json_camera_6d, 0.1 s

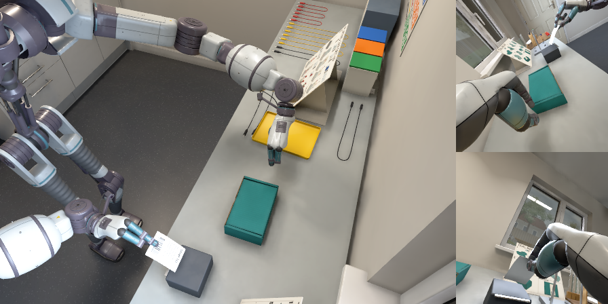R -226 270 963, 83 52 18, 35 -25 -90, 0, tips 22 52 152, 25 68 154, 9 55 79. L 165 22 1195, -1 69 73, 18 -71 68, 8, tips 21 -38 153, 23 -78 155, 9 -54 93. Base. Camera 1878, -1 -61 -79
{"right": {"position": [-0.226, 0.270, 0.963], "rotation": [0.426, -0.814, 0.394, 0.355, -0.250, -0.901], "gripper": 0.000, "thumb": [0.022, 0.052, 0.152], "index": [0.025, 0.068, 0.154], "middle": [0.009, 0.055, 0.079]}, "left": {"position": [0.165, 0.022, 1.195], "rotation": [-0.984, -0.137, 0.117, 0.179, -0.714, 0.677], "gripper": 0.008, "thumb": [0.021, -0.038, 0.153], "index": [0.023, -0.078, 0.155], "middle": [0.009, -0.054, 0.093]}, "base": [0.000, 0.000, 0.000]}

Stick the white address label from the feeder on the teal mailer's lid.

{"right": {"position": [-0.186, 0.259, 0.972], "rotation": [0.409, -0.823, 0.394, 0.312, -0.280, -0.908], "gripper": 0.000, "thumb": [0.022, 0.056, 0.150], "index": [0.026, 0.063, 0.152], "middle": [0.009, 0.055, 0.079]}, "left": {"position": [0.164, 0.029, 1.190], "rotation": [-0.986, -0.109, 0.125, 0.165, -0.721, 0.674], "gripper": 0.008, "thumb": [0.021, -0.038, 0.153], "index": [0.023, -0.078, 0.155], "middle": [0.008, -0.054, 0.092]}, "base": [0.000, 0.000, 0.000]}
